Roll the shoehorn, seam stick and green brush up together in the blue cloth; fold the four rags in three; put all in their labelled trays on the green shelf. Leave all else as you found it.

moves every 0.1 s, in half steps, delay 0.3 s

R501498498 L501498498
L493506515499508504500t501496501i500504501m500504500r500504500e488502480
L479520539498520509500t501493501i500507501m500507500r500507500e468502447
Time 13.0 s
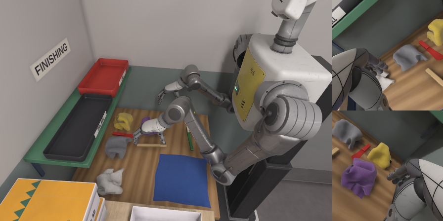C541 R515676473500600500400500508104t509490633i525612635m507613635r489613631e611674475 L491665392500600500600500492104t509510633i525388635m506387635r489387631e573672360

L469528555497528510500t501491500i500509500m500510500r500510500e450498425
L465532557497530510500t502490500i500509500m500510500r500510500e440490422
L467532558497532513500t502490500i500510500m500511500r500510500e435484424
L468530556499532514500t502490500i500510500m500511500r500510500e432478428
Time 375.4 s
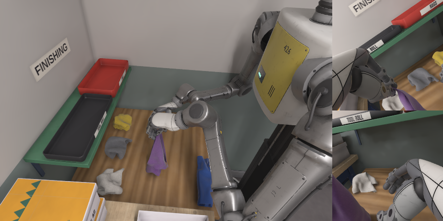C541 R500669414486570430401494514045t514520634i525581635m507582636r489582631e616642477 L497638379476596514595527481000t518455635i527446636m506449636r489448631e558631291

Lt502480492
Lt502480492
Lt502480492
Lt502480492
Lt502480492
Lt502480492
Lt502480492
Lt502480492
Lt502480492
Lt502480492
Lt502480492
Lt502480492
Lt502480492
Lt502480492
Lt502480492
Lt502480492
Lt502480492
Lt502480492
Lt502480492
R504502508 Lt502480492
R502502497 Lt502480492
R502500484 Lt502480492
R499498472 L502498504t502480492
R497498465 Lt502480492
R497498462 Lt502480492
R498498468 Lt502480492
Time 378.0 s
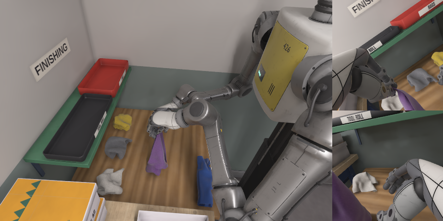C541 R501670414486570430401494514045t514520634i525581635m507582636r489582631e616643475 L498638380476596514594527481000t518455635i527446636m506449636r489448631e558631291

R501496483 Lt502480492
Lt502480492
R503498502 Lt502480492
Lt502480492
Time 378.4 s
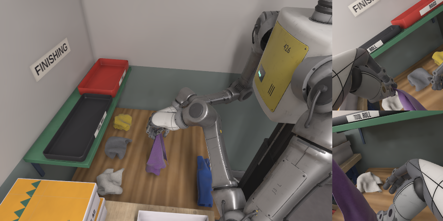C541 R500670406486571431401494514045t514520634i525581635m507582636r489582631e615645469 L497638379476596514595527481000t518455635i527446636m506449636r489448631e558631290

Lt502480492
Lt502480492
Lt502480492
Lt502480492
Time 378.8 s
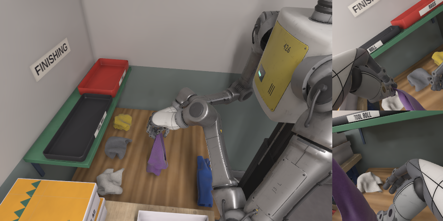C541 R500670406486571431401494514045t514520634i525581635m507582636r489582631e614645468 L497638380476596514594527481000t518455635i527447636m506449636r489448631e558631290

Lt502480492
Lt502480492
Lt502480492
Lt502480492
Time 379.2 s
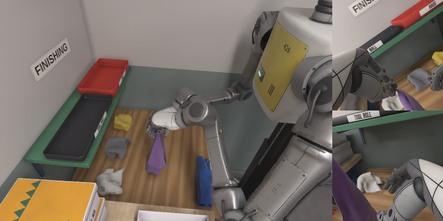C541 R500670406486571431401494514045t514520634i525581635m507582636r489582631e614645468 L497638380476596514594527481000t518455635i527447636m506449636r489448631e558631290

Lt502480492
Lt502480492
Lt502480492
Lt502480492
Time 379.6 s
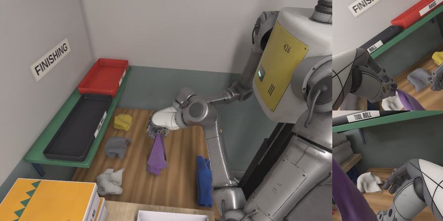C541 R500670406486571431401494514045t514520634i525581635m507582636r489582631e614645468 L497638380476596514594527481000t518455635i527447636m506449636r489448631e558631290

Lt502480492
Lt502480492
Lt502480492
Lt502480492
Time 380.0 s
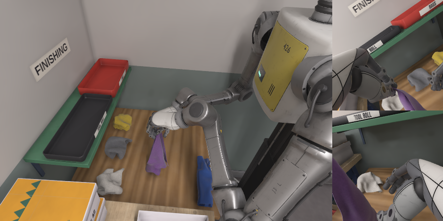C541 R500670406486571431401494514045t514520634i525581635m507582636r489582631e614645468 L497638380476596514594527481000t518455635i527447636m506449636r489448631e558631290

Lt502480492
Lt502480492
Lt502480492
Lt502480492
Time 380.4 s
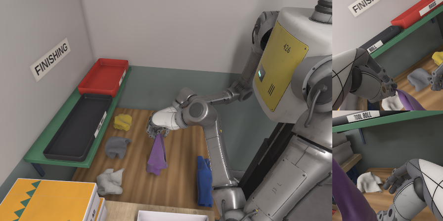C541 R500670406486571431401494514045t514520634i525581635m507582636r489582631e614645468 L497638380476596514594527481000t518455635i527447636m506449636r489448631e558631290

Lt502480492
Lt502480492
Lt502480492e481484488
Lt502480492e457460471
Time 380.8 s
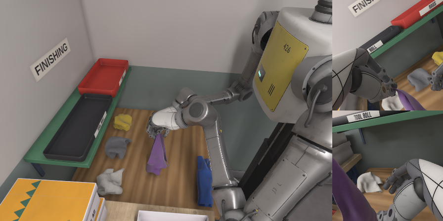C541 R500670406486571431401494514045t514520634i525581635m507582636r489582631e614645468 L497638380476596514594527481000t518455635i527447636m506449636r489448631e558631290

Lt502480492e437442463
Lt502480492e430434463
Lt502480492e431430468
R504496501500502500500t500502500i500498500m500497500r500498500 L500492500502498501500t502480492e436434478
